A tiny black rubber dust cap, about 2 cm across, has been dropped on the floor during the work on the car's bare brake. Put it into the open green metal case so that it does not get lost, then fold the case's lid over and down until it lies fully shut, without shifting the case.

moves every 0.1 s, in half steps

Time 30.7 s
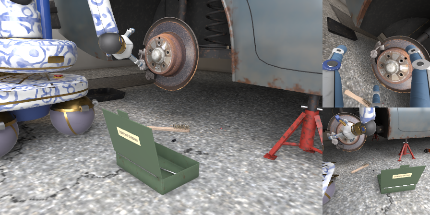C515 R463511527509513599597476495142t500418647i571541647m429541647e433426453

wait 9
R502502499
R512514492491504501500t500506500i495497500m505497500
R521528484481508500500t500512500i490494500m510494500
R529542479474512500500i490494500m510494500
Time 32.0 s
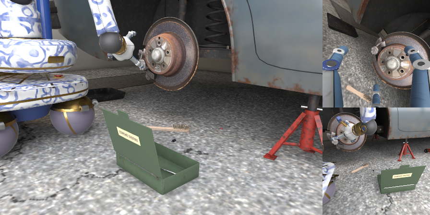C515 R466514525511519597597476494136t500424647i566538647m434538647e433425454

R534554478469514501500t500509499i491495499m509495499
R535560480465516501500t500506500i491495500m509495500
R533560481465516501500t500506500i490495500m510495500
R534558483466516503500t500506500i490494500m510494500
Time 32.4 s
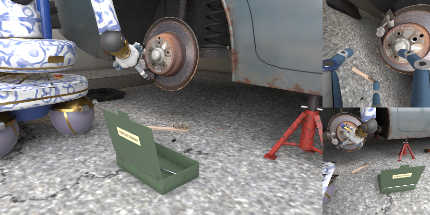C515 R473527520521541589596474489111t500434647i554531647m446531647e434424456

R535558485464516504500t500507500i490494500m510494500
R536558486464516504500t500507500i490494500m510494500
R536558486466516505500t500508500i490494500m510494500e519500533
R537556488466518505500t500508500i490494496m510494496e520504535
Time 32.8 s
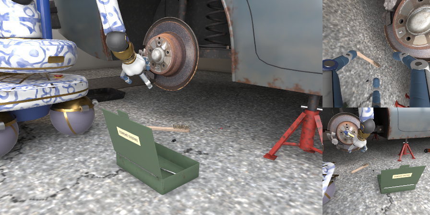C515 R481540517528562573595474485088t500443647i543525647m457525647e438424462

R543556489466518505500t500509500i490494492m510494492e522510534
R547556491467518504500t500509500i490494489m510494489e524516534
R550556492468518506500t500509499i490494489m510494489
R554558492467520507500t500511494i490494493m510494493
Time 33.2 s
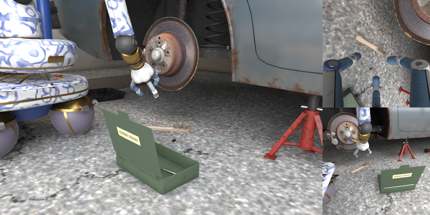C515 R491553514533579552594474479060t500453647i530517636m470517636e443428469

R554558492468520509500t500512489i497498496m503498496
R553562490468520509500t500512488i498499499m502499499
R552566488470520509500t500511491i498499499m502499499
R546574487472520511500t500509496
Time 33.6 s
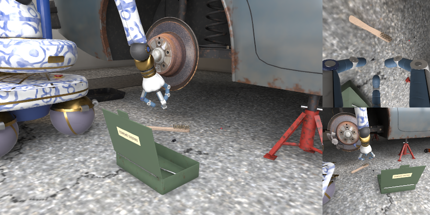C515 R502567511533590528593475472043t500468634i525514633m475514633e450437480

R542582485472522511500t500502502i495497498m505497498
R536586486474522512500t500494503i498499500m502499500e519588533
R531582489480520513500t500498499e511594521
R522566493486516511500t500503497
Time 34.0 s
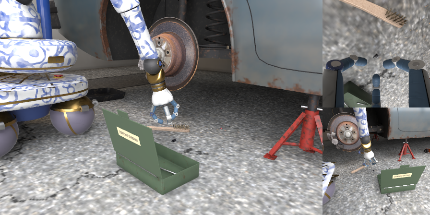C515 R509585507526596507590479463039t500468635i522512632m478512632e454456484

R512542497490510506500t500511495i495497498m505497498
R508520497495506503500t500514494i488493493m512493493
Rt500501500i501501500m499501500
R503500501
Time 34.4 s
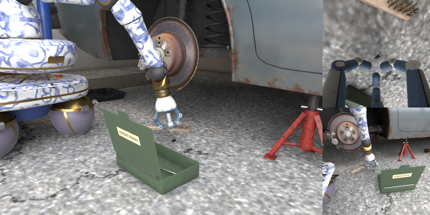C515 R510591506522598501589481459020t500480630i515508628m485508628e454463486

hold
Ri504502502m496502502
hold
R503502501
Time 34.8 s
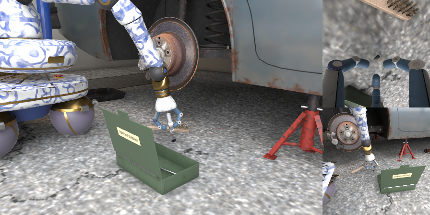C515 R511591507522598501589480459035t500474633i522513632m478513632e454463487

R512518500498500508500
R521536499497500518500
R521550499500500522500
R515552497500500519500
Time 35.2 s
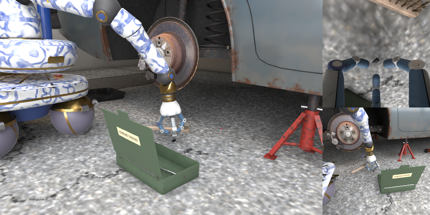C515 R514598507511599501591490459035t500474633i522513632m478513632e452479486

R508546497
R503532498
R502516499499500498500
hold
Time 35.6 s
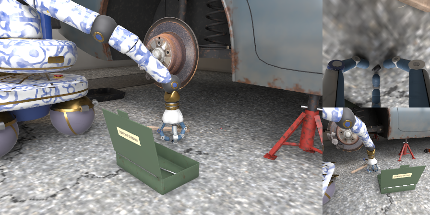C515 R514605507507600501591494459035t500474632i522513632m478513632e448491492

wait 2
Rt500505501i496498500m504498500
R502504499
Ri496498500m504498500
Rt500503501i496498500m504498500
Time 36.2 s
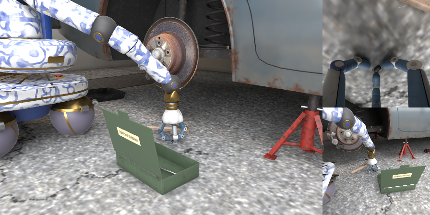C515 R514605507506600501591494459028t500478632i519511632m481511632e448492492

Ri496498500m504498500
Ri496498500m504498500
Rt500503501i496497500m504498500
Rt500503501i496497500m504497500
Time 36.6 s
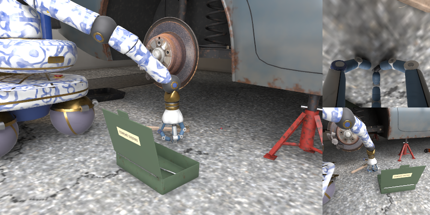C515 R514605507506600501591495459021t500479632i515509633m485509632e448492492

Rt500503501i496497500m504497500
Rt500503501i496498500m504497500
Rt500504501i495498500m504498500
Ri495498500m504498500
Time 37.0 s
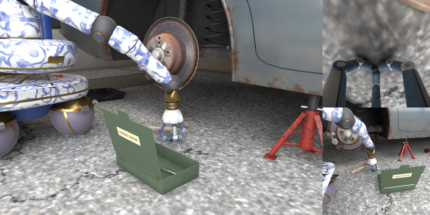C515 R514605507506600501591494459012t500482632i510506633m489506632e448492492

Rt500504501i495497500m504498500
Rt500499500i499499499m502499499
Rt500502499i497498497m504498497
Rt500504497i494497494m507497494
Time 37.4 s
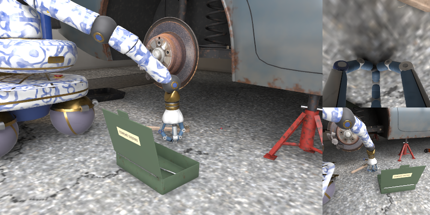C515 R514605507507600500591494459009t500483632i509505633m490505632e448492492

R501500497
R501486490t500505499m506496497
R498470482500504496500t500504499i497499499m504496498
R490456466500514493500m504495498
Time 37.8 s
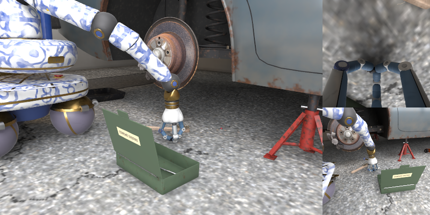C515 R514602505508600500591493458004t500485631i506503630m493505631e450487488

R483450447500524493500
R478452436501532494500
R477458431503536493500e501420457
R477466431502536492500
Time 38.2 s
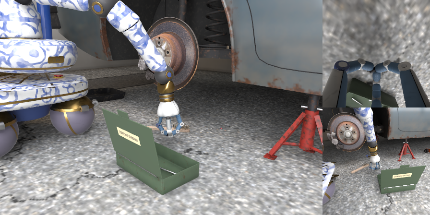C515 R510593492514599498579488440004t500485632i506503631m493505631e451468477

R478470433502538492500t500504497m503495496
R480476435505536492500
R481480434505536492500
R482486431503536493500
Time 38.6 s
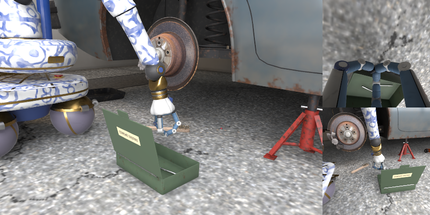C515 R505587478520598496559485420003t500485631i505503630m493505631e450457471

R482490431503536493500
R480498425505538492500i498499500m504494497
R483508421504538495500i496498497
R486528419506534501500e481534453
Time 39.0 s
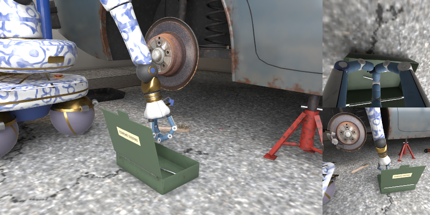C515 R502587462523597493534485407003t500485631i505503631m493504631e448454466

R490546421506532506500
R497560440504520507500
R502560463502506506500
R503548479500500504500
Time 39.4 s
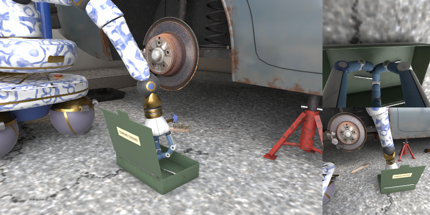C515 R500598449517598493520490403003t500485631i505502631m493504631e443470456

R502534492499500503500
R501516497
R503504501
hold
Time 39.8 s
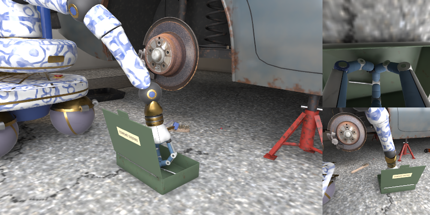C515 R501603448516599493520490403003t500485631i505502631m493504631e441476457

hold
R500498500t500503498i497499498m503496498
R500496500t500501499i499500499m501499499
R497484499t500499500i501500500m499500500
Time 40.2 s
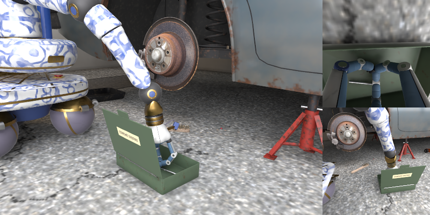C515 R501602448516598493520490403003t500485631i505502631m493504632e442476457

R496468498499500498500t500499500i501501500m499501500
R491444494498500497500t500498500i502501500m498501500
R484422494498502497500t500498500i503502500m498501500
R476406489498506497500t500494500i507504501m493503500
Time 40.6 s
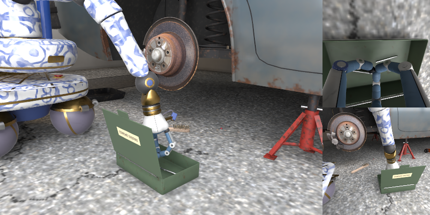C515 R499591447518598492519488403008t500482632i507503631m491506632e443462455

R471402488501514497500t500493500i511506501m491505500e497386507
R466400488502522496500t500495501i510506502
R464400488504528495500t500499501
R463400486506532494500t500503501m498501501
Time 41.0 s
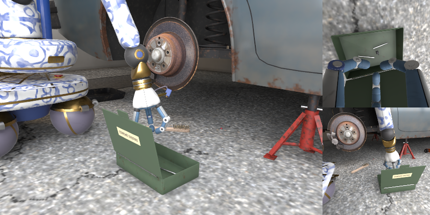C515 R492570444521597490504489401026t500476632i517509632m482510632e441437458

R461402480506534494500
R459406474506536494500t500502500
R456412464506536494500
R451426450505534492500
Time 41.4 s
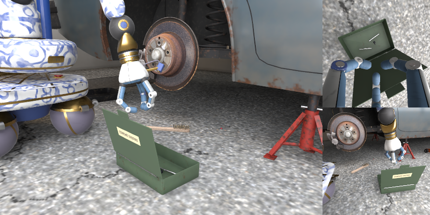C515 R483550438524596487478493403026t500479633i518510633m482510633e432417458

R447442436505534492500
R448468426506530494500
R451492424506524494500
R463506443504516495500
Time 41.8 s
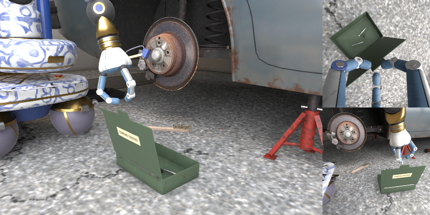C515 R472542424526595486457498410026t500479633i518510633m482510633e420411449

R475508464501510497500
R488504484
R497500495500502500500
R499500498
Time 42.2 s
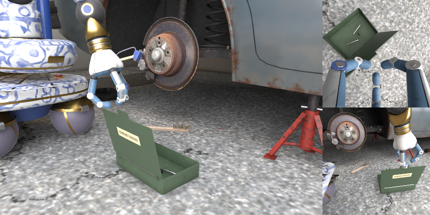C515 R469543419527595485453499412026t500479633i518510633m482510633e417412446

hold
hold
hold
R503520505t500494500i505503500m495503500
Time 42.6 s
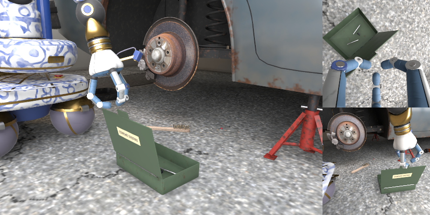C515 R469544419527595485453499412026t500479633i518510633m482510633e417412446

R505540508t500489500i510506500m491506500
R508552512m491505500
R511554514
R529542531494496502500
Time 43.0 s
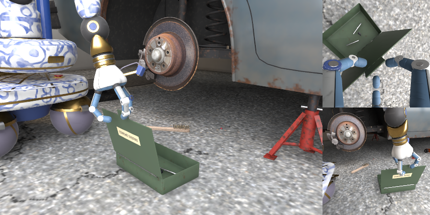C515 R471555422526595485453499412047t500468633i527516633m473516633e426419449

R551526550486492504500
R572514563478488507500
R583510570476482511500
R587514573474476512500
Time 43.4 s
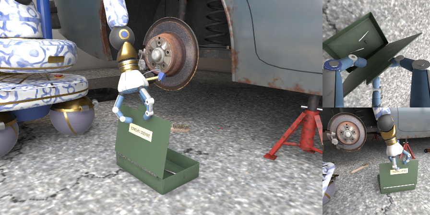C515 R486558435523594474464483408048t500468633i528516633m472516633e443425472

R585524569475472513500
R578538562476472515500
R570548557476472515500
R560558549478472514500e526584559
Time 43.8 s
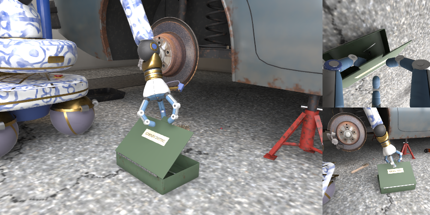C515 R503567447519591462486464408048t500468633i528516633m472516633e452438489

R553568542479472516500e520594542
R542572532482472516500e512596530
R533570526482472516500
R522562516484476512500
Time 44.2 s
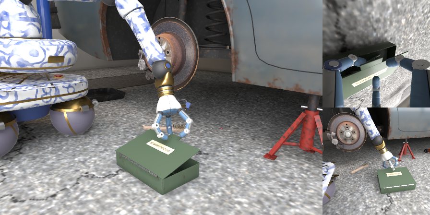C515 R511582453516587454510452413048t500468633i528516633m472516633e455459496

R516554511488482510500
R510544505491486508500
R507534503494488506500
R504526502496490505500
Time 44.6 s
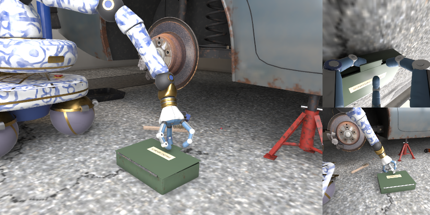C515 R513590454516585450521448417048t500468633i528516633m472516633e454472496

R501522502496492505500
R500512500t500501500
R500504500
hold
hold
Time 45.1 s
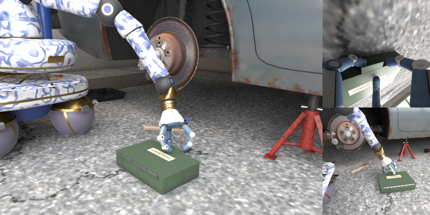C515 R513593455515585449525447419048t500468633i528516633m472516632e453476496

R514498510t500496504i505503507m494503508
R526490522t500490511i508505512m491505514
R523466521504498495500t500483513i514508513m483509516
R516440514511496491500t500481509i515509508m482510510
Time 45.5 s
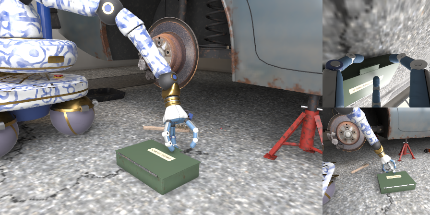C515 R517588458518585451524448418075t500456644i539522645m459524647e453475496

R507416503513496487500t500482504i516509503m482510503
R495404496516496485500t500483501i516509501m486508499
R488404493516494485500t500481500i517509500m487508498e496380505
R489410490515494486500t500482500i517510500m486508498e487394506
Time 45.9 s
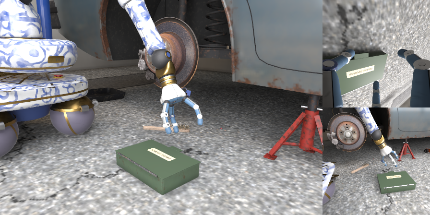C515 R517568458530587462522455414118t500433647i558533647m441534648e454450497

R492426491512496490500t500484501i515509500m486508499e487422499
R494450494507498493500t500488500i510506500m490506499e487446491
R496472498505500497500e493472493
R499490498502500499500t500497499e498490497
